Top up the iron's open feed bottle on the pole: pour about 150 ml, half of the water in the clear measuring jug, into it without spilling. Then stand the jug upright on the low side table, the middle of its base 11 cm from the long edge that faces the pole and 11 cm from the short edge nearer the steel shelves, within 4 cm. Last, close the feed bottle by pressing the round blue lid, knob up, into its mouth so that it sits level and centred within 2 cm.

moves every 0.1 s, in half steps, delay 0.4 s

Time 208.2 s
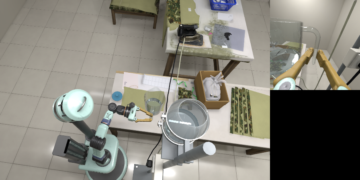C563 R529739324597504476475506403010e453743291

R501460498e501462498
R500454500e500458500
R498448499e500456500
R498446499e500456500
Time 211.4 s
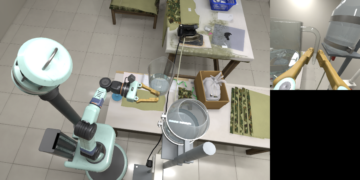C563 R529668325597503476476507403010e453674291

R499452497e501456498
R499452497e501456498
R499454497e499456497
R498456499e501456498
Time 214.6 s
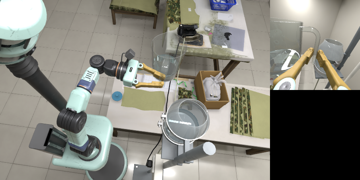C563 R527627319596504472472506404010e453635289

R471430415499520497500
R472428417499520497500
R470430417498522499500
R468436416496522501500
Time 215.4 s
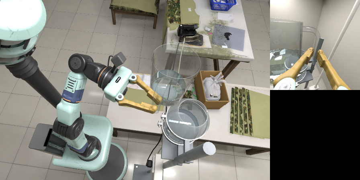C563 R517601288586505449449501414010e451634285

R462512450482530511500
R462512450482528511500
R463512450484528512500
R465512453484528512500
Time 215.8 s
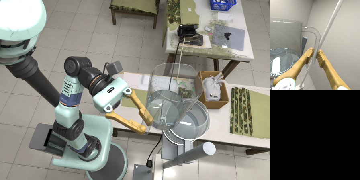C563 R509597272572503431432487428010e451634284

R478508470481524515500
R494504487477516518500
R511498510476508522500
R526494525476504524500
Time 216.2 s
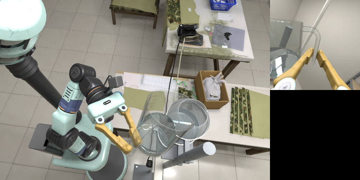C563 R501600261556498417420470447010e448634278

R532490531476502524500
R530488531478500522500
R529480528479498520500
R526474525479498520500
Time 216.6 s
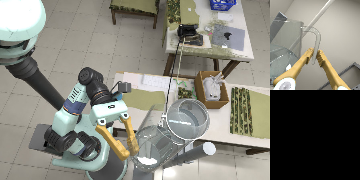C563 R501600259548491413422450463010e447634276

R521472519482500517500
R517474518483500513500
R516476516483498513500
R516478516485498514500
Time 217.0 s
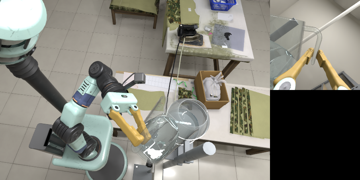C563 R508597266549485414433431473009e451634282

R515478513487500513500
R513478513486500512500
R512478514486498512500
R512478514486498512500
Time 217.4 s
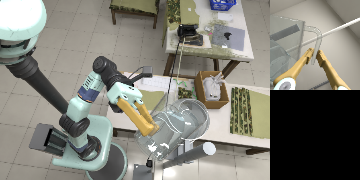C563 R512593270552481417442420483009e455635287

R510482509489500509500
R506486506492500506500
R503492503
hold
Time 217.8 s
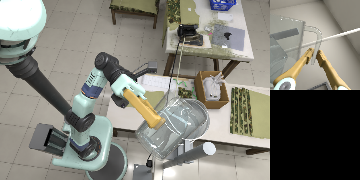C563 R515588273554478419451413491009e459636291

hold
R498498499
hold
R499500502
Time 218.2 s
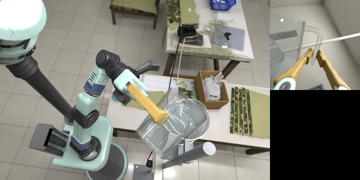C563 R517586274555477420455411495009e461637295

hold
R500498500
R500498500
R500498500
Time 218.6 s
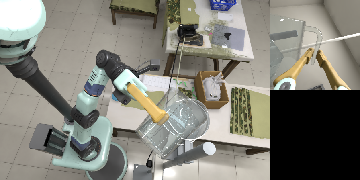C563 R517586274555477420455411495009e462638295

R500498500
hold
hold
R500498500
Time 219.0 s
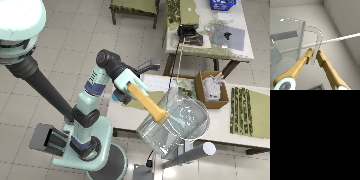C563 R517586275555477420455411495009e462638295

hold
R500500500
R500500500500500500500
hold
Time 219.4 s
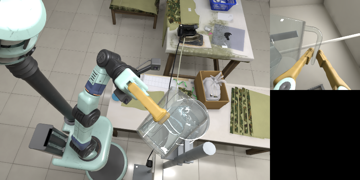C563 R517586275555477420455411495009e462638296

R500498500
hold
hold
hold
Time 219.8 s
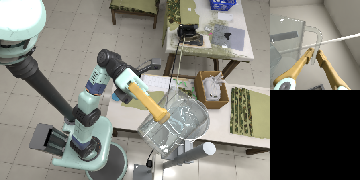C563 R517586275555477420455411495009e463638296

R495504496504500495500
R490510493507500490500
R482518484513500485500
R476526477519500481500
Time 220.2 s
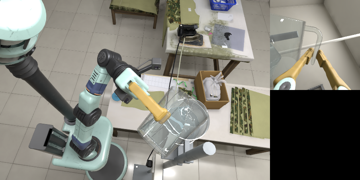C563 R517586275555477420455411495009e463638297

R471532472523500476500
R467532471525500474500
R464532467527500475500
R463530465528502473500
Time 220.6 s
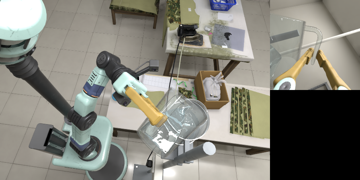C563 R515589273554478419448415489009e460636293

R463526465528502473500
R463522465528500473500
R466514468526500473500
R469506471525500474500
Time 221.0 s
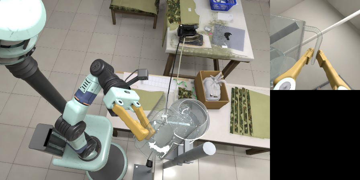C563 R508596267550483415434430475009e453634284

R478502483527496475500
R490498497526490477500
R508492520523484480500
R526488538520478483500
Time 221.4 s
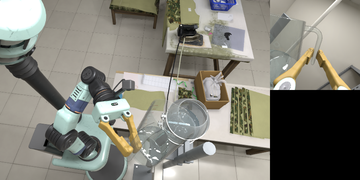C563 R501600260548490413422450463009e447634277

R535488549518474485500
R537486550518472485500
R535484549518472485500
R532486544517472487500
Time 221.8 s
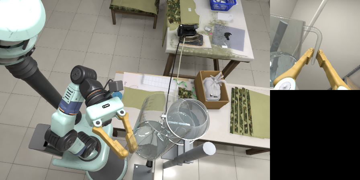C563 R500600261555499417420470448009e447634277

R519490527511482491500
hold
R500498500
R499500497501500498500
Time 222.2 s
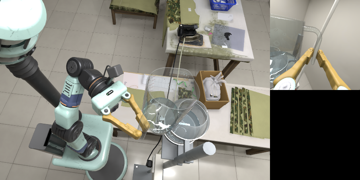C563 R508597271571503429430486430009e451634283

hold
hold
hold
hold
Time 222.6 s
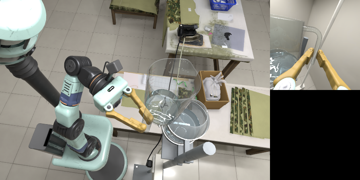C563 R510596274575503433434489426009e451634284

hold
hold
R514496521509488492500
R530496545516476488500
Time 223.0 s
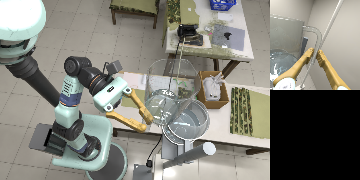C563 R510596274575503433434490426009e451634284

R535516568516474490500
R533540580511476493500
R530558583506478496500
R527566580505478497500
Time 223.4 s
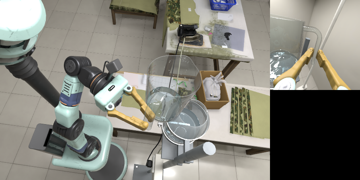C563 R512596277578503438438494422009e451634284

R526568578506480500500
R524566577506480500500
R524566581504480499500
R524566581504480499500
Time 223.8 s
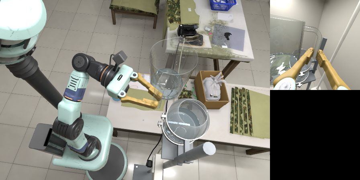C563 R519605294588503452452502412009e451634284

R524564575504482499500
R523556566504484499500
R516542549504488499500
R509526530504492499500
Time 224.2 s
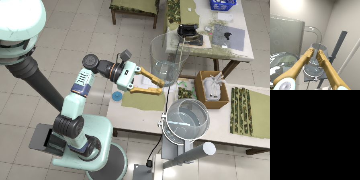C563 R524620311594503465465505406009e451634285

R502512513
R499502502502498501500
hold
hold
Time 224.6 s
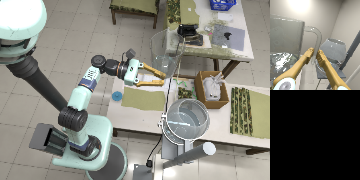C563 R529630324597503475475507404009e453635291

hold
hold
hold
R497498497
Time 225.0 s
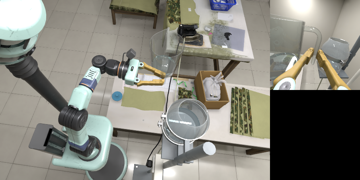C563 R529631325597504476476507403009e453635291

hold
hold
hold
hold
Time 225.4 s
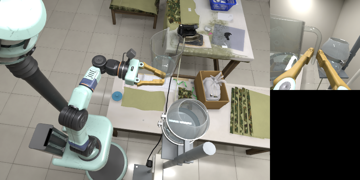C563 R529631325597503476476507403009e453635291

R500498500
R504498506503496499500
R510498516503488499500
R516498530502480501500
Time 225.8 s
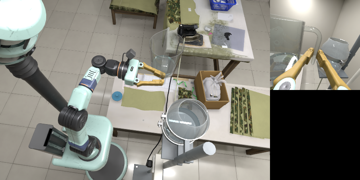C563 R529631324597503476476507403009e453635291

R520498542502474501500
R524498556503466499500
R522498568501460498500
R516498574500454500500
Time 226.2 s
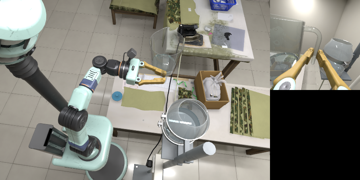C563 R530631327598503482481507402009e453635291

R508498580502448501500
R498496584503444499500
R486496584503444499500
R474496580501442498500
